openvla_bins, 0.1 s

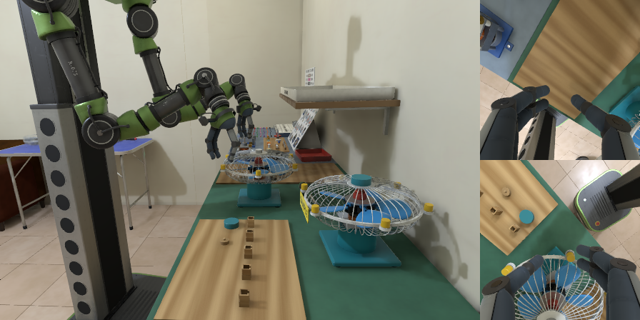R -54 -14 913, -1 97 23, -74 -16 65, 49, tips 0 -34 145, 12 33 147, -12 33 146. L 28 -118 1321, 3 97 25, 45 21 -87, 32, tips 0 25 145, 12 -24 146, -12 -24 146. Base. Camera 407, -3 -97 -25

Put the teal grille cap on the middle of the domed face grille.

131 143 114 129 135 128 107 128 128 128 128 128 128 128 128 128 128 128 128 128 128 128 66 128 128 128 128 128 128 128 128 128 128 128 128
